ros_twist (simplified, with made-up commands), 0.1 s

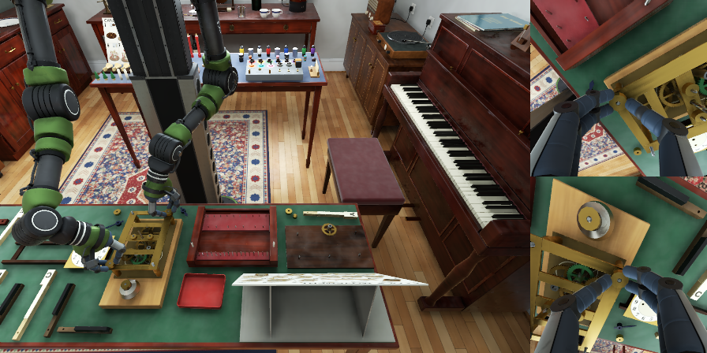R 580 -55 906, 2 0 -100, 46 -89 1, 14, tips 0 -17 145, 12 14 146, -12 15 146. L 392 69 907, -1 1 -100, 80 -60 -1, 15, tips 0 18 145, 12 -15 146, -12 -14 146. Base. Camera 980 401 1655, -71 0 -71, 1 100 -1

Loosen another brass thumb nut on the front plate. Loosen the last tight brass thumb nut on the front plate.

right_twist: {linear: {x: 0.000, y: 0.000, z: 0.000}, angular: {x: 0.00, y: 0.00, z: 0.38}}
right_gripper: {position: 0.000}
right_thumb: {thumb_x: 0.000, thumb_y: 0.000, thumb_z: 0.000}
right_index: {index_x: 0.000, index_y: 0.000, index_z: 0.000}
right_middle: {middle_x: 0.000, middle_y: 0.000, middle_z: 0.000}
left_twist: {linear: {x: 0.000, y: 0.000, z: 0.000}, angular: {x: -0.02, y: 0.08, z: -1.28}}
left_gripper: {position: 0.000}
left_thumb: {thumb_x: 0.000, thumb_y: 0.079, thumb_z: 0.020}
left_index: {index_x: 0.000, index_y: -0.051, index_z: 0.011}
left_middle: {middle_x: 0.000, middle_y: -0.050, middle_z: 0.010}
cmd_vel: {linear: {x: 0.000, y: 0.000}, angular: {z: 0.00}}
